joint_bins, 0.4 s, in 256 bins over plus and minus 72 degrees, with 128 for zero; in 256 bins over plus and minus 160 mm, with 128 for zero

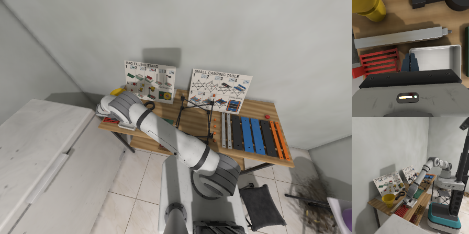R joints -59 68 64 -34 45 -82, 501 566 28, 41 -10 -91, -24 -97 -1, 2. Torso joints 511. Base. Camera -6 151 790, 55 1 -83, 1 -100 0

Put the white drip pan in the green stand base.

128 121 133 129 130 126 0 128 128 128 128
